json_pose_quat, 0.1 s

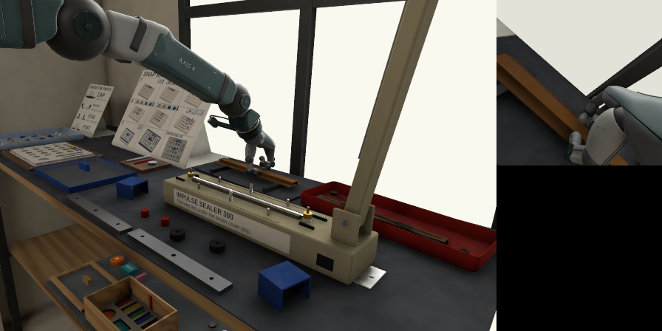R 26 -787 15, 0 0 -100, -6 -100 0, 7, tips 18 30 106, 18 62 108, 6 43 70. Base. Camera -548 -80 310, 63 -72 -28, -75 -66 3
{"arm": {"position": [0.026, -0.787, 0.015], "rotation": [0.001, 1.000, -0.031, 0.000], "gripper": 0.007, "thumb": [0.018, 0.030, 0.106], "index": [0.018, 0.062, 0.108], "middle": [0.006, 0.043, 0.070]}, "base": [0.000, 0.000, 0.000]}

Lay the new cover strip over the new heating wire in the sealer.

{"arm": {"rotation": [0.001, 1.000, -0.031, 0.001], "gripper": 0.000, "thumb": [0.018, 0.035, 0.104], "index": [0.019, 0.055, 0.106], "middle": [0.006, 0.043, 0.067]}}
